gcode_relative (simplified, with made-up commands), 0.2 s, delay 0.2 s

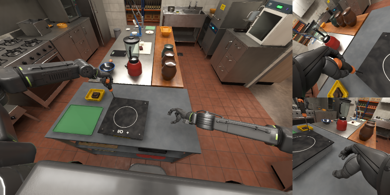R 417 -117 173, -10 51 -85, 98 21 1, 44, tips 13 11 105, 20 68 105, 6 68 105, -8 34 55, -18 33 50. L 580 308 262, -3 2 -100, -93 36 3, 25, tips 14 -19 104, 20 -57 105, 5 -58 106, -9 -36 47, -18 -35 43. Base. Head 6 51. Camera 129 8 723, 62 6 -78, 10 -99 0

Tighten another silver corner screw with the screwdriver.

T2 G91 G1 X0.5 Y-0.6 Z1.6 A0.2 B0.1 C24.0 S10.2
